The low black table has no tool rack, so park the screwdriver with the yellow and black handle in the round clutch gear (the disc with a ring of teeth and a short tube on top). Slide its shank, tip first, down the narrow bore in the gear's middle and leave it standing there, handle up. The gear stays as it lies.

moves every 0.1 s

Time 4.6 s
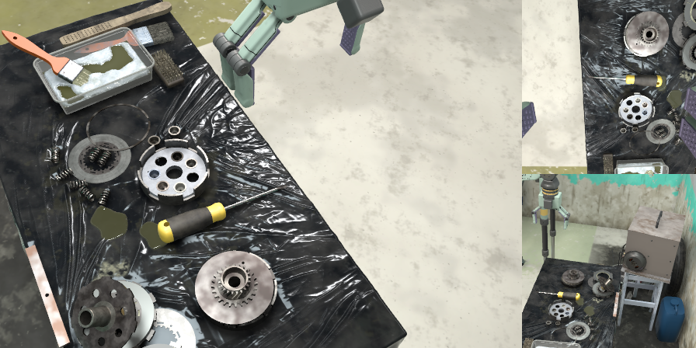C554 R516595350500600500413500450120e598554380

R500500500500500500460
R495506500501504500460
R487516500502511501460
R478528499503519501460
R472536500503525502460
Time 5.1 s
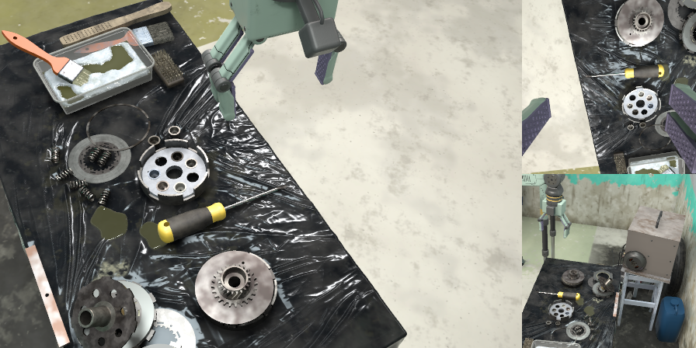C554 R509603350500600503405501468097e595555379

R469541499504529502460
R469542499505530501460
R469544499506532501462
R471543500506531501500
R473544500505532500500
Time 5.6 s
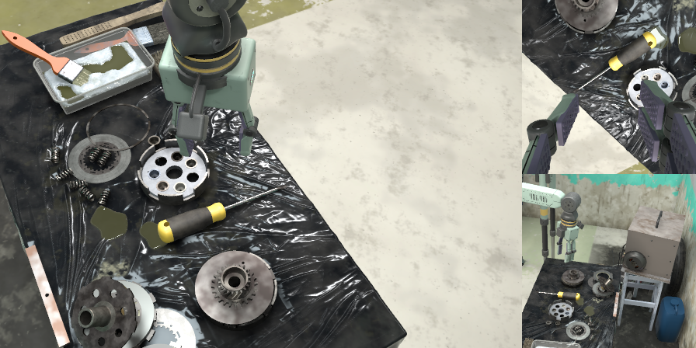C554 R495623351503599511402501517055e579562373

R473545499505533499500
R475546499505534499500
R477548499506534498500
R480548500505534497500
R483548499504534497500
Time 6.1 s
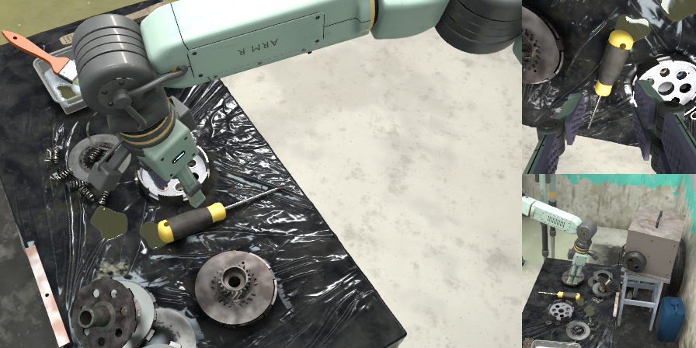C554 R483647351516598514429501570045e561576360

R487542499504528498500
R492533499503520498500
R496519500501511499500
R498509500
R499501500
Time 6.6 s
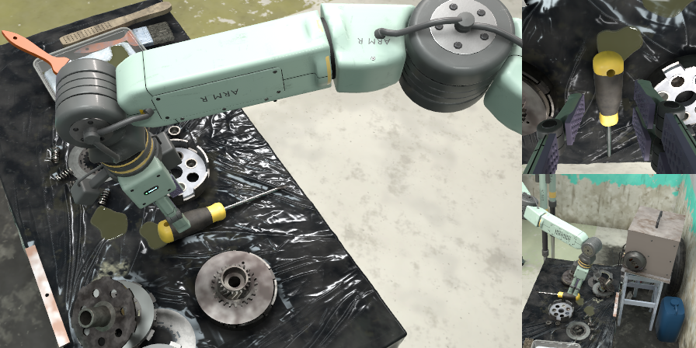C554 R478661351523597511455501589045e553587350

hold
hold
R502505501
R504514502
R506521502500499500500
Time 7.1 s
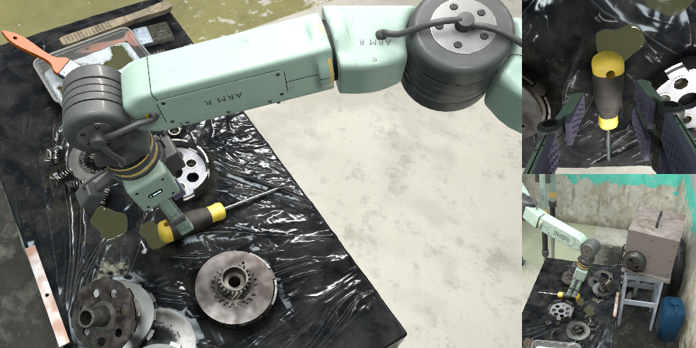C554 R479663351523597512454500589045e554588351

R506523502
R504519502
R502516502
R501511501
hold
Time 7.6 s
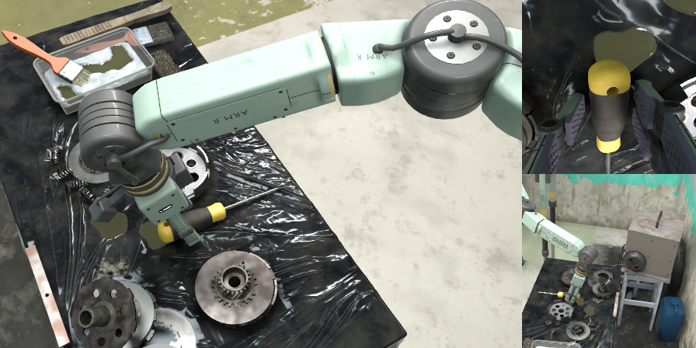C554 R481673352523597512453500589045e555592352

R500501500
hold
R500500500500500500460
R500500500500500500460
R500500500500500500460
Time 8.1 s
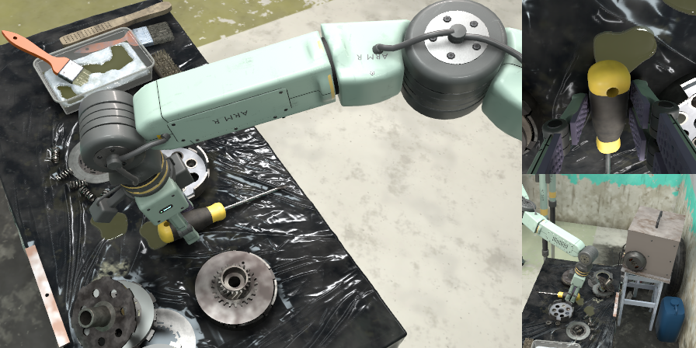C554 R481673352523597512454500589035e555592352

R500500500500500500462
hold
hold
hold
R500491500500500501500
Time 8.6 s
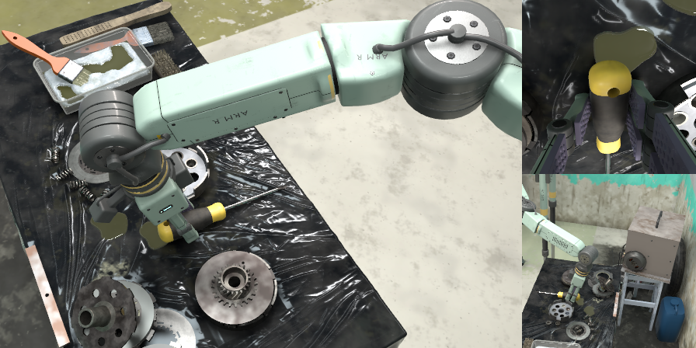C554 R481673352523597512453500589033e555592352

R501476499499500503500
R502459498497499505500
R503448496494499508500
R505445493492499511500
R507446491490499513500
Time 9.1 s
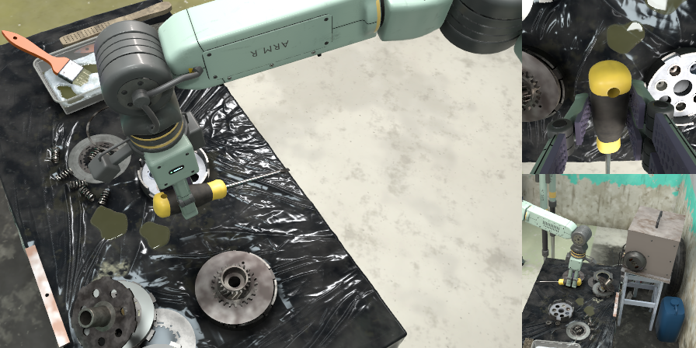C554 R483650350508600504452500588033e564579364

R509449489489499515500
R510455488488499515500
R511460488488499516500
R511465488488498516500
R511469487488498516500
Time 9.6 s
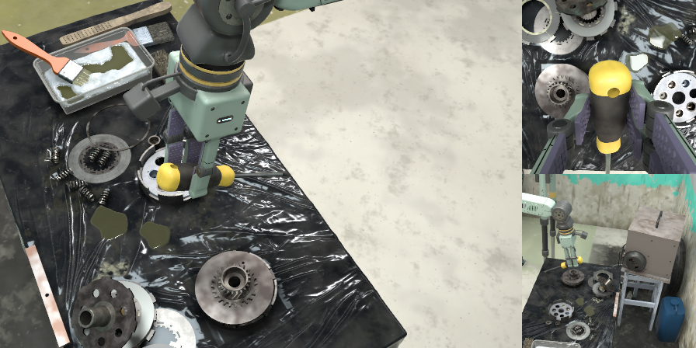C554 R488629343479597486450502586033e585570379

R510473487488498516500
R510476487489499517500
R511479488489499517500
R511481488489498516500
R511483488488498516500
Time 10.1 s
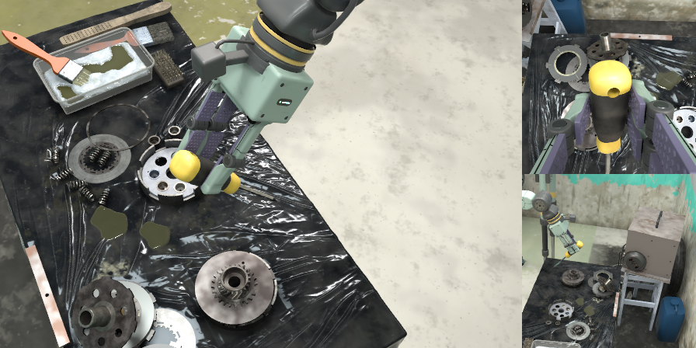C554 R493617337451581468447502585033e605576389

R510486488488498516500
R511487488488498516500
R511490488489499516500
R511492488489499517500
R510496489489498516500
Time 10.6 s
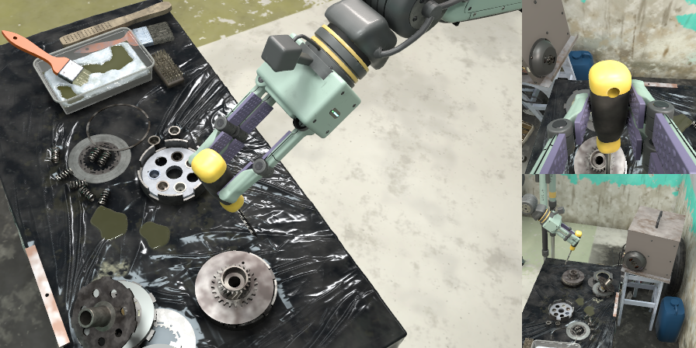C554 R498612331433558455445501583033e621592394

R509500490489498516500
R507504492490499514500
R506509494492499511500
R503508497496499506500
R501504499
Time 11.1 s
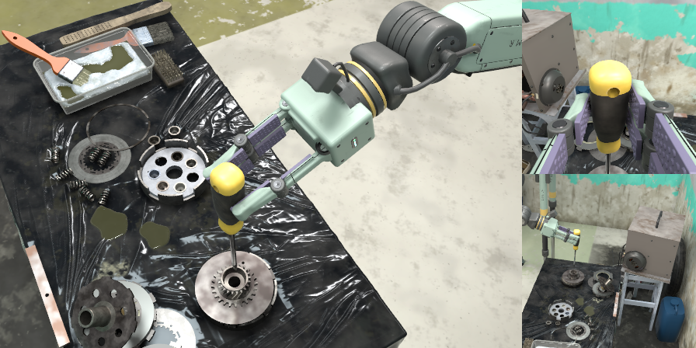C554 R501614327423534446443500582033e631613391

R500501499500500501500
hold
hold
R501501501
R505506504498500502500
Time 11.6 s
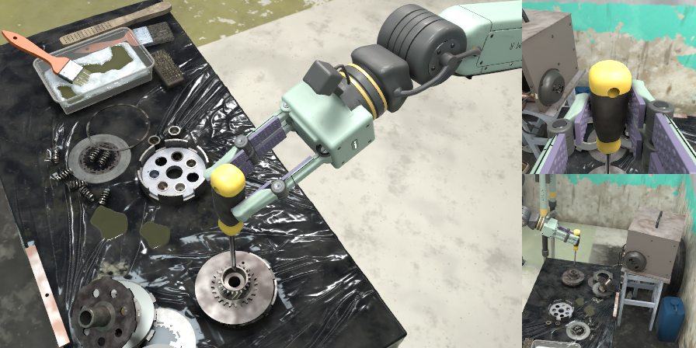C554 R502615327423534446443500582033e631613391

R508512507497500504500
R507516506497500504500
R504518503
R501517501
R500516501
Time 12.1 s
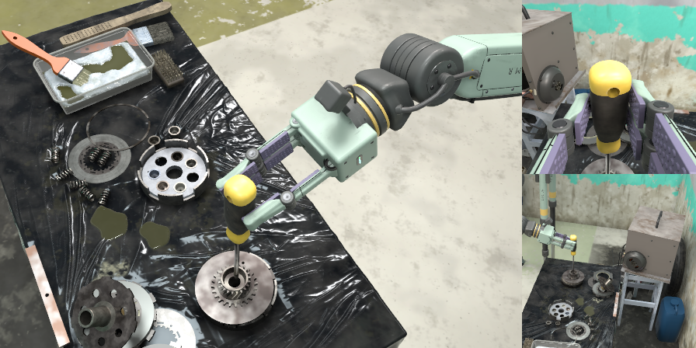C554 R504623329421529445443500582033e637623387

R500516501
R501516501
R501515500
R501516500
R501514501
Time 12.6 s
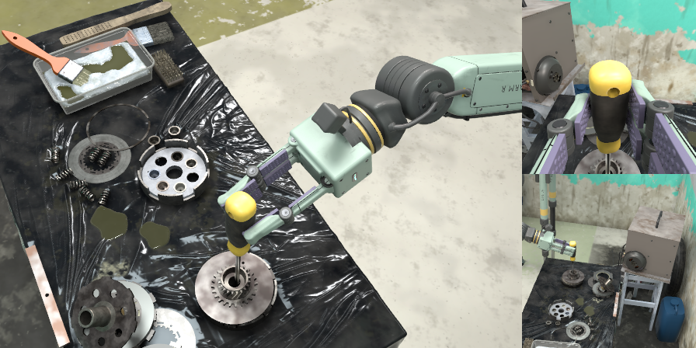C554 R505630329421529445443500582033e639628385

R502513501
R502511501
R501509501
hold
hold
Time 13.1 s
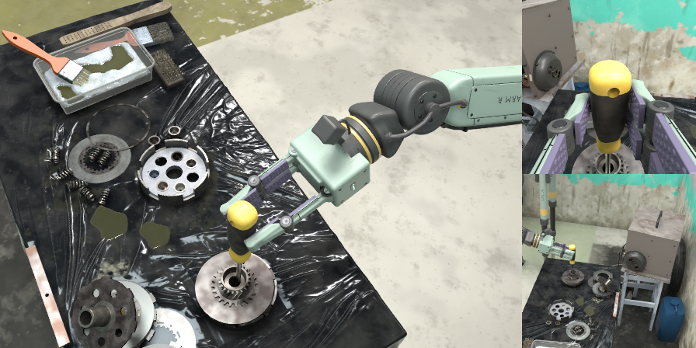C554 R505635329421528445443500582033e640632383

hold
R501501501501500500537
hold
R500500500
hold
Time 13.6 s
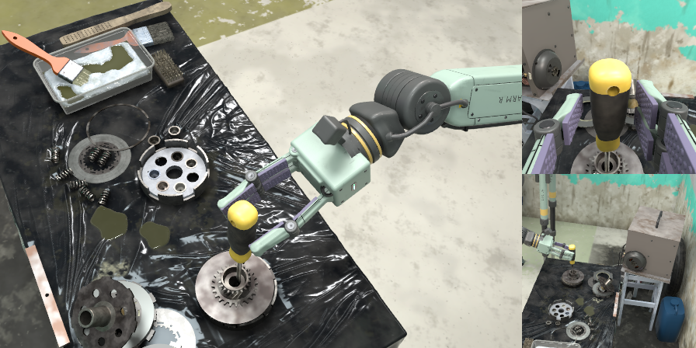C554 R505636330421528445443499582052e641632383

hold
hold
hold
hold
R504499503
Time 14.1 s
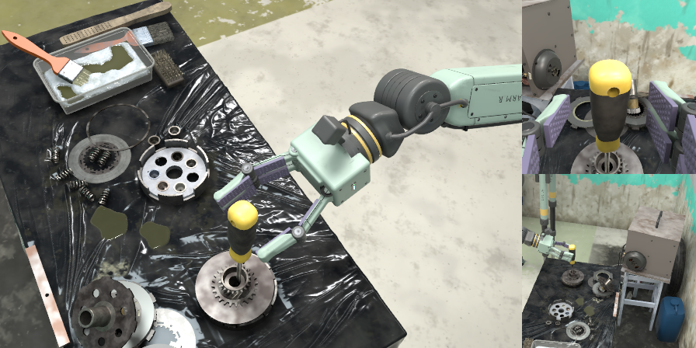C554 R505635330421529445443499582070e640631383

R512496509
R521492516
R528488522
R533485525
R533481525
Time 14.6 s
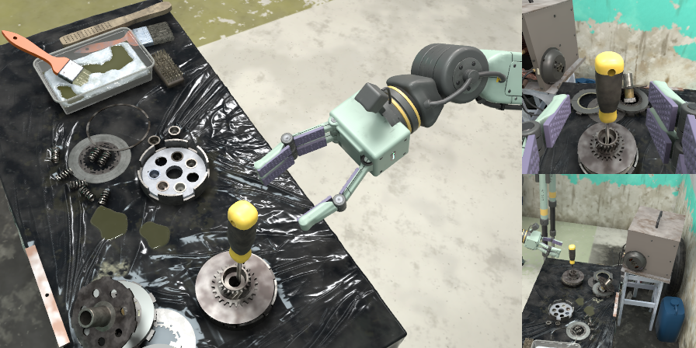C554 R519630339421529446443499582070e653631381

R530479523
R524481518
R516487511
R508493506
hold
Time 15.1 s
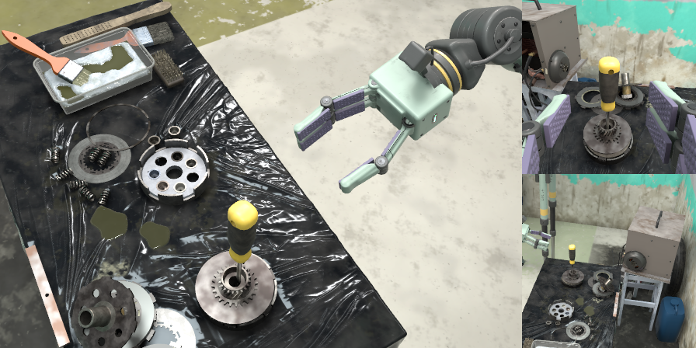C554 R528623345421529446443499582070e663630378

hold
hold
hold
hold
hold
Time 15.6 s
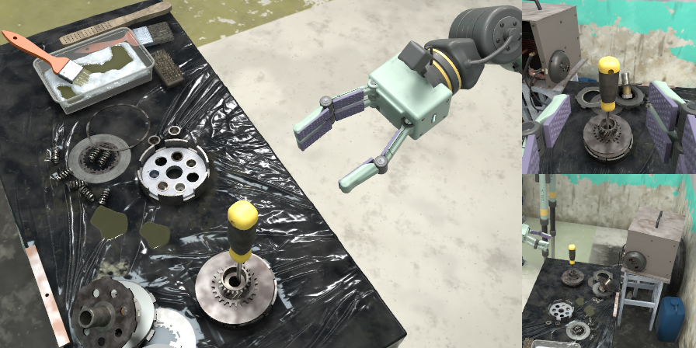C554 R528623345421529445443499582070e663630378

hold
hold
hold
hold
hold
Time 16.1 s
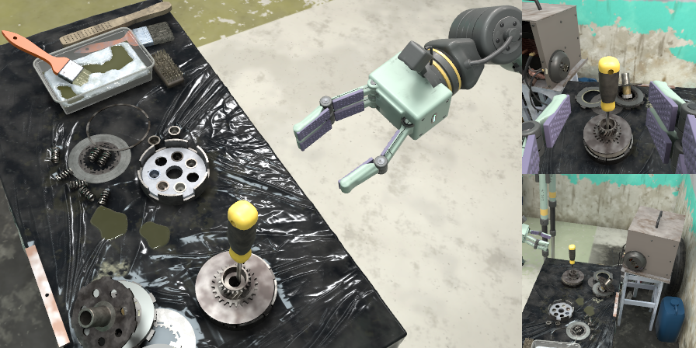C554 R528623345421529445443499582070e663630378

hold
hold
hold
hold
hold
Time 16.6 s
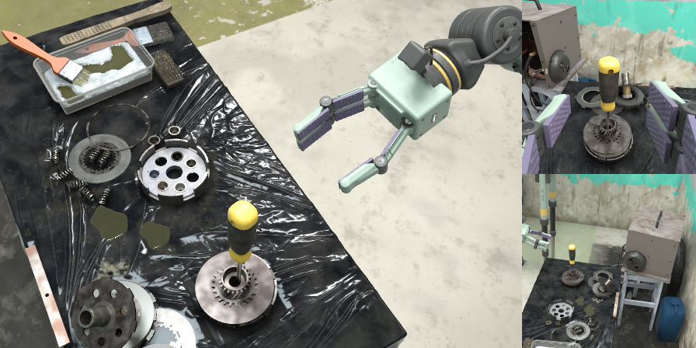C554 R528623345421529445443499582070e663630378

done
